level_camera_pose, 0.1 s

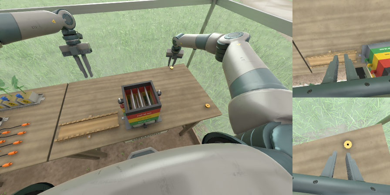R 230 579 770, 2 97 26, 99 1 -15, 28. L -346 406 442, 8 94 -33, 97 0 25, 19. Base. Camera 657, 0 82 57, 100 0 0
R558645442502597526599501485028 L414601361508594467597500525019 B500500500

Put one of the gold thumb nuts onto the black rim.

R565650451501596529600500497028 L414601361509594467597500525019
